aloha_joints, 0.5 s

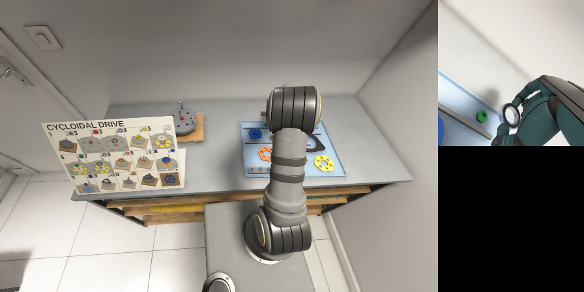R joints -1 34 -26 105 69 15 -64, 546 -157 70, 1 0 -100, 96 -27 1, 17, tips 14 19 91, 14 59 91, 6 38 53. Torso joints 530. Base. Head -6 57. Camera 10 151 690, 55 -6 -83, -10 -99 0
[-0.021, 0.592, -0.449, 1.829, 1.213, 0.265, -1.120, 0.21, 0.014, 0.019, 0.091, 0.014, 0.059, 0.091, 0.006, 0.038, 0.053, 0.530, 0.000, 0.000, 0.000, -0.103, 0.987]

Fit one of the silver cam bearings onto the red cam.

[-0.279, 0.505, -0.450, 1.845, 1.074, 0.348, -1.079, 0.02, 0.015, 0.023, 0.090, 0.015, 0.055, 0.090, 0.006, 0.037, 0.053, 0.530, 0.000, 0.000, 0.000, -0.103, 0.987]
